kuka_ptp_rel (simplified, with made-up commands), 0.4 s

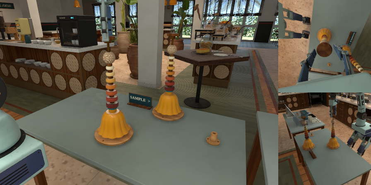R joints 2 11 -2 82 0 87 -121, 483 -30 472, 0 0 -100, 89 45 0, 74. Torso joints 332. Base. Camera -106 -493 524, 81 44 -38, 48 -88 0

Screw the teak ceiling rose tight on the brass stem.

PTP_REL {A1 0.73, A2 -0.02, A3 0.91, A4 0.01, A5 -0.20, A6 0.03, A7 -9.99}
GRIP(50.0)
